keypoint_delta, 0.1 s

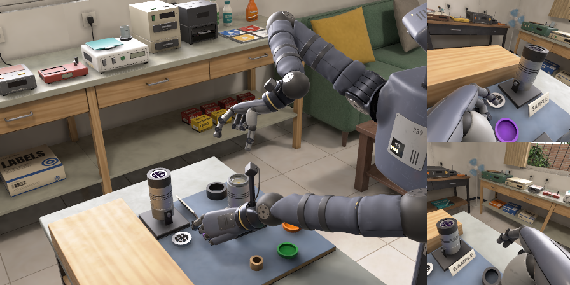R 25 608 1166, -40 85 -34, -79 -13 60, 86, tips 15 -3 125, 23 97 126, 6 97 125, -10 40 66, -21 39 59. L -38 749 976, -17 70 69, 97 0 24, 49, tips 15 -4 124, 16 -91 125, 6 -44 75, -10 -40 66, -22 -39 60. Camera 814, -2 47 88, 100 5 0

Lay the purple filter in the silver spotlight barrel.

R494504541519489480491482450t500500500i500500500m500501500r500499500l500500500 L500500500505500501496500499m500500499r500500500l501500500
